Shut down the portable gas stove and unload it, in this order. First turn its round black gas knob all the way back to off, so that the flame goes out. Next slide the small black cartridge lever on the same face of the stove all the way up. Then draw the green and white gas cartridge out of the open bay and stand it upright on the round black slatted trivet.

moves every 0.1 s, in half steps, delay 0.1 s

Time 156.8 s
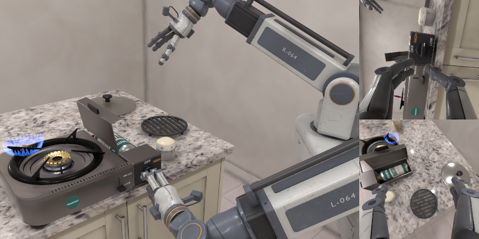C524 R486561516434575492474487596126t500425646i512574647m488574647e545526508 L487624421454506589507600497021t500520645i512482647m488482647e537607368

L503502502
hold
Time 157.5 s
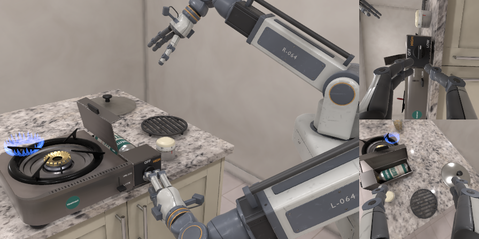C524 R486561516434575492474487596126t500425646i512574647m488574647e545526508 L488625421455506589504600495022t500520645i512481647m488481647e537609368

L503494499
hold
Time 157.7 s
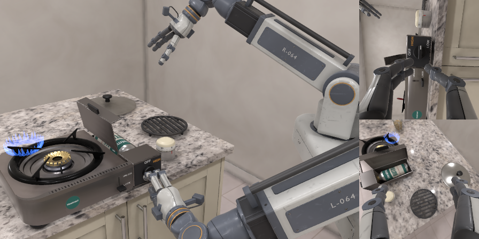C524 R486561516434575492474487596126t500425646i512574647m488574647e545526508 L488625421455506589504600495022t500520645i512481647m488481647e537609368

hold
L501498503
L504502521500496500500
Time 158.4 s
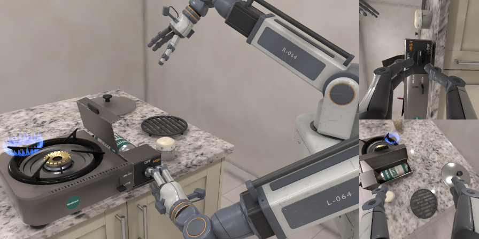C524 R486561516434575492474487596126t500425646i512574647m488574647e545526508 L488625428452506587503600495022t500520645i512481647m488481647e540609374

L498498524
L498498515
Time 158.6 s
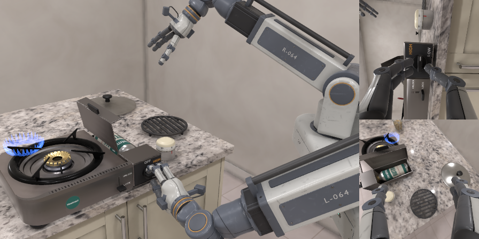C524 R486561516434575492474487596126t500425646i512574647m488574647e545526508 L488625431450505586503600495022t500520645i512481647m488481647e540609377

hold
hold
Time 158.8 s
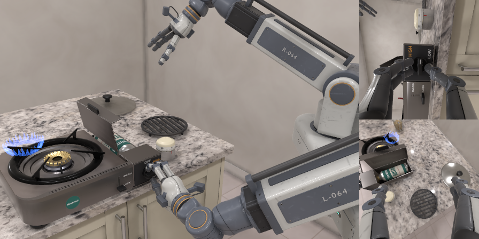C524 R486561516434575492474487596126t500425646i512574647m488574647e545526508 L488625433449505586502600495022t500520645i512481647m488481647e540609379

L503498499t500496500i500504500m500504500
Lt500495500i500505500m500505500
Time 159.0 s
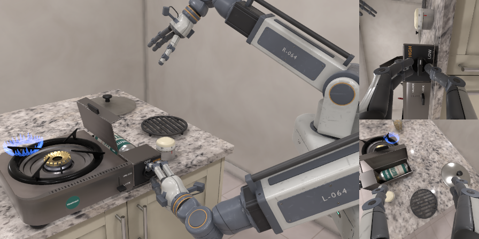C524 R486561516434575492474487596126t500425646i512574647m488574647e545526508 L488625433449505586502600495022t500520645i512481647m488481647e540609379

Lt500495500i500505500m500505500
Lt500495500i500505500m500505500
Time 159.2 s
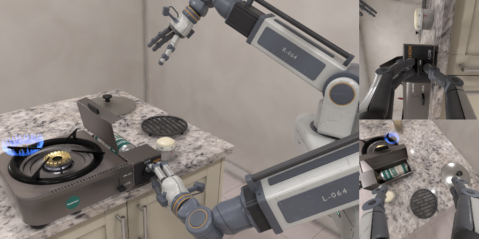C524 R486561516434575492474487596126t500425646i512574647m488574647e545526508 L488625433449505586502600495015t500516645i512484647m488484647e540609379

Lt500495500i500505500m500500499
Lt500495498i500504499m500505498
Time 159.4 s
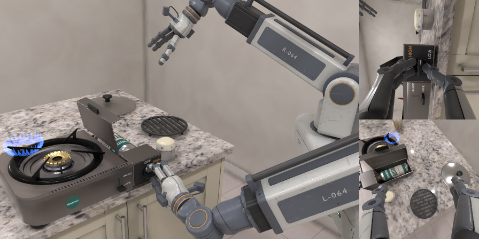C524 R486561516434575492474487596126t500425646i512574647m488574647e545526508 L488625433449505586502600495012t500514646i512487647m488484647e541609379

L500498500501500498500
L500496500507498488500t500493497i500504498m500507498
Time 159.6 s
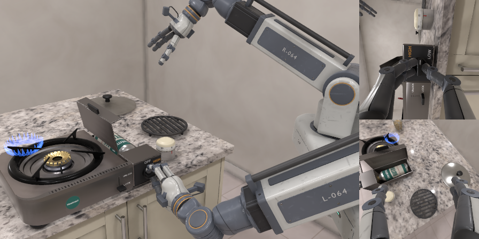C524 R486561516434575492474487596126t500425646i512574647m488574647e545526508 L488625433449505586502600495009t500513645i512489646m488486646e541610379

L501496498516496477500t500492497i500504498
L503496499523496469500i500505498
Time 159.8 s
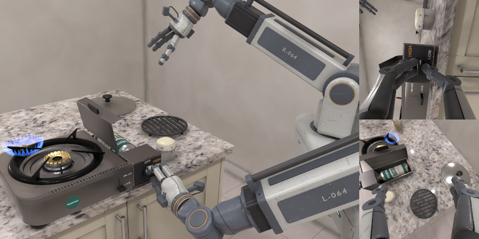C524 R486561516434575492474487596126t500425646i512574647m488574647e545526508 L488625433449506586508600498006t500513645i512490646m488489645e541610379

L503496499524498467500t500491496m500504499
L503496499524498467500t500490496m500505499
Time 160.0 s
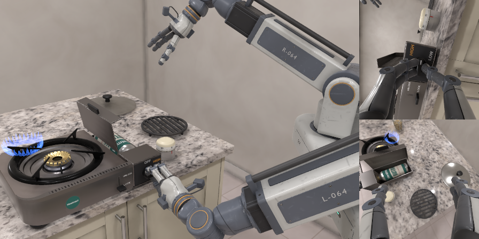C524 R486561516434575492474487596126t500425646i512574647m488574647e545526508 L488625433448504585519598506006t500513645i512491645m488489645e541610379

L503498499524498467500t500489496
L503498499523496469500t500488495i500504498m500506498
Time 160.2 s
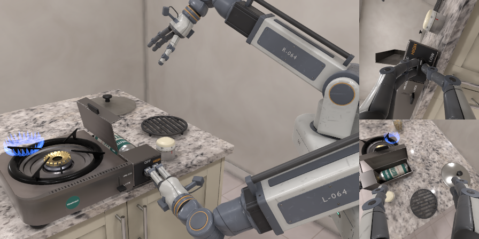C524 R486561516434575492474487596126t500425646i512574647m488574647e545526508 L488626433448503585529594514005t500512645i512491645m488489646e541610379

L502496501523498469500t500488494i500506498m500507497
L502496501523498469500t500487494m500508497
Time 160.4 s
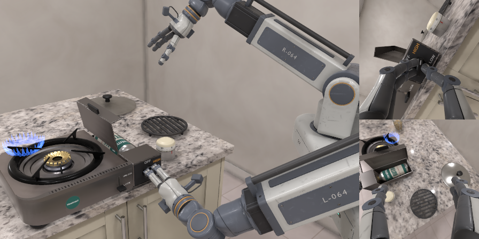C524 R486561516434575492474487596126t500425646i512574647m488574647e545526508 L488626433447502585539589522005t500512645i512491645m488489646e541611379

L503496499524498467500t500486494i500507498m500509497
L503496499524498467500t500485493i500507497
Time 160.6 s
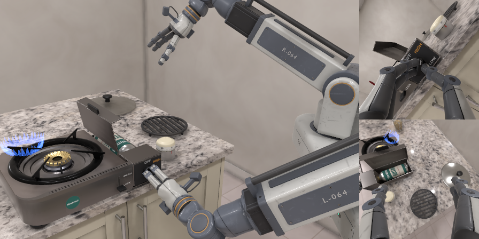C524 R486561516434575492474487596126t500425646i512574647m488574647e545526508 L488626433447501585549582529005t500512645i512491645m488489646e541611379

L502496501523498469500i500508497m500510496
L502496501523498469500t500484492
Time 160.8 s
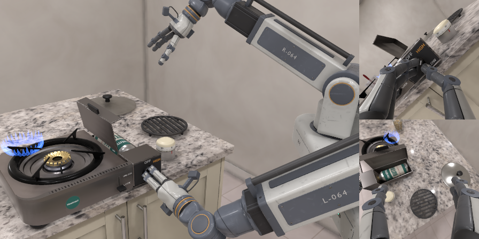C524 R486561516434575492474487596126t500425646i512574647m488574647e545526508 L488626433447500585557574536005t500512645i512492645m488490646e542612380

L502496501523498469500t500483491i500509496m500511495
L502496501524500470500t500482491m500512495
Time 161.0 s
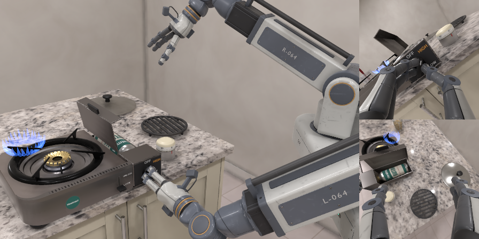C524 R486561516434575492474487596126t500425646i512574647m488574647e545526508 L488626433446500584565564542004t500512645i512492645m488490646e542612380

L502496501524500470500i500510496
L503496499524500467500t500481491m500513495
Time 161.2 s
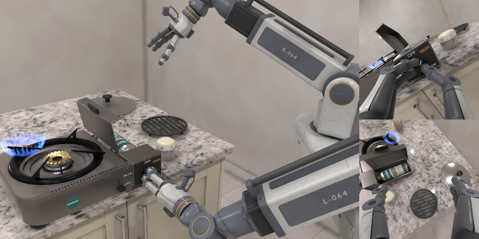C524 R486561516434575492474487596126t500425646i512574647m488574647e545526508 L488626433446498584571553547004t500512645i512492645m488490646e542613380

L502496501524500467500t500480490i500511496m500514494
L502496501523500469500
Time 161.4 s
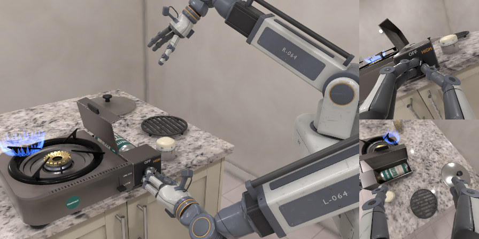C524 R486561516434575492474487596126t500425646i512574647m488574647e545526508 L488626433445498584576541551004t500511645i512492645m488489646e542613380

L502496501524500470500t500479489i500512495m500515493
L502496501524500470500
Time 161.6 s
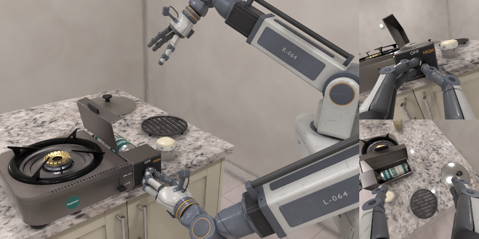C524 R486561516434575492474487596126t500425646i512574647m488574647e545526508 L488626433445497583580528554004t500511645i512492645m488489646e542614380

L502494501523500469500
L502494501523500469500m500516493
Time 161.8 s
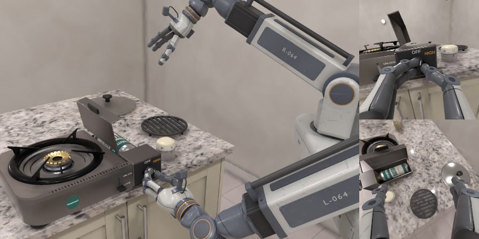C524 R486561516434575492474487596126t500425646i512574647m488574647e545526508 L488626433445495583582515555004t500511645i512492645m488489646e542615380

L502494501524502470500
L502496501525502468500
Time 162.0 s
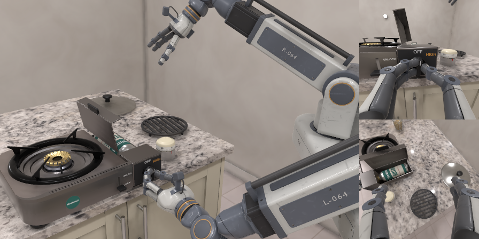C524 R486561516434575492474487596126t500425646i512574647m488574647e545526508 L488626433444495583583502556004t500511645i512492645m488490646e543615381

L502496501525502468500
L503494499523502469500
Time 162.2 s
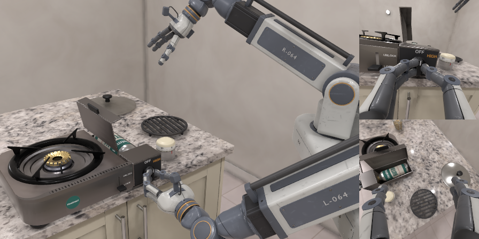C524 R486561516434575492474487596126t500425646i512574647m488574647e545526508 L488626433444493583583488555004t500511645i512492645m488489646e543616381

L500494500521502473500
L500494500516500481500t500480489i500510496m500518491
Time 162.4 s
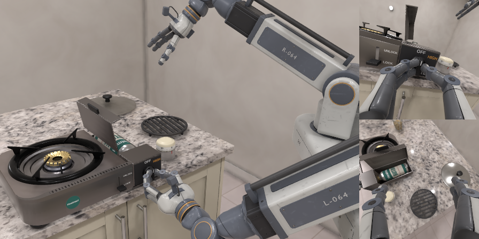C524 R486561516434575492474487596126t500425646i512574647m488574647e545526508 L488626433444493582581475553004t500511645i512493645m488487646e543616381

hold
Li500508497m500520491
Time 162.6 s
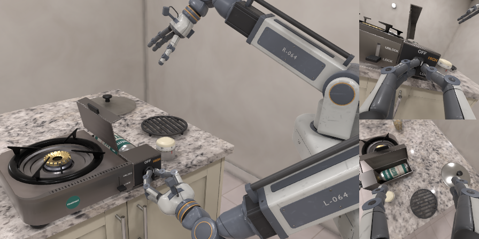C524 R486561516434575492474487596126t500425646i512574647m488574647e545526508 L488626433443492582579469552005t500511645i512494645m488486646e543616381

Lt500478488i500509496m500522490
Lt500477487i500510496m500523490
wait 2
Lt500488495i500505498m500512496
Lt500500501i500501500m500501500
Lt500501500i500498500m500499500
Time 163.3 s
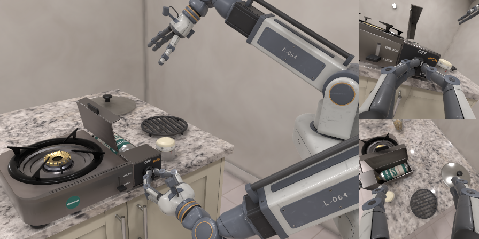C524 R486561516434575492474487596126t500425646i512574647m488574647e545526508 L488626433443492582579468552005t500512645i512493645m488486646e543616381

Lt500502499i500497500m500497500
Lt500503499i500496500m500496500
